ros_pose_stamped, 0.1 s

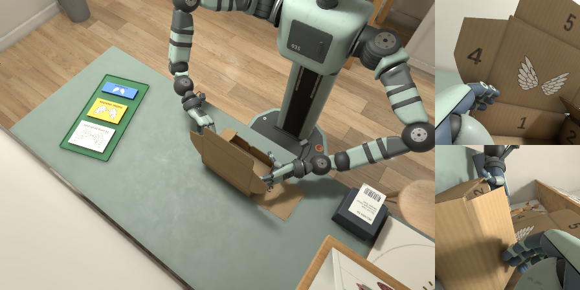R 548 -134 932, 50 33 -80, 7 91 42, 57, tips 13 4 105, 17 72 106, 3 75 105, -10 75 102. L 527 70 925, 8 -96 -28, -99 -4 -14, 81, tips 12 27 93, 18 -104 95, 4 -105 96, -11 -105 92. Base. Camera 952 234 1878, -38 -30 -88, -58 82 -3
right_pose: {position: {x: 0.5475, y: -0.1341, z: 0.9325}, orientation: {x: 0.088, y: 0.945, z: 0.199, w: 0.245}}
right_gripper: {position: 0.0569}
right_thumb: {thumb_x: 0.0127, thumb_y: 0.0039, thumb_z: 0.1048}
right_index: {index_x: 0.0171, index_y: 0.0722, index_z: 0.1057}
right_middle: {middle_x: 0.0034, middle_y: 0.0746, middle_z: 0.1053}
right_ring: {ring_x: -0.0104, ring_y: 0.0751, ring_z: 0.1022}
left_pose: {position: {x: 0.5269, y: 0.0700, z: 0.9250}, orientation: {x: 0.546, y: -0.583, z: 0.471, w: 0.374}}
left_gripper: {position: 0.0806}
left_thumb: {thumb_x: 0.0120, thumb_y: 0.0274, thumb_z: 0.0927}
left_index: {index_x: 0.0178, index_y: -0.1044, index_z: 0.0946}
left_middle: {middle_x: 0.0037, middle_y: -0.1048, middle_z: 0.0958}
left_ring: {ring_x: -0.0106, ring_y: -0.1050, ring_z: 0.0925}
base: {forward: 0.0000, left: 0.0000, turn_left: 0.000}

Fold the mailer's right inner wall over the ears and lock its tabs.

right_pose: {position: {x: 0.5504, y: -0.1091, z: 0.9180}, orientation: {x: 0.084, y: 0.944, z: 0.203, w: 0.246}}
right_gripper: {position: 0.0581}
right_thumb: {thumb_x: 0.0128, thumb_y: 0.0034, thumb_z: 0.1048}
right_index: {index_x: 0.0181, index_y: 0.0752, index_z: 0.1047}
right_middle: {middle_x: 0.0032, middle_y: 0.0751, middle_z: 0.1052}
right_ring: {ring_x: -0.0103, ring_y: 0.0747, ring_z: 0.1022}
left_pose: {position: {x: 0.5263, y: 0.0707, z: 0.9086}, orientation: {x: 0.549, y: -0.579, z: 0.466, w: 0.381}}
left_thumb: {thumb_x: 0.0010, thumb_y: 0.0254, thumb_z: 0.0927}
left_index: {index_x: 0.0178, index_y: -0.1037, index_z: 0.0948}
left_middle: {middle_x: 0.0037, middle_y: -0.1049, middle_z: 0.0953}
left_ring: {ring_x: -0.0205, ring_y: -0.1032, ring_z: 0.0932}
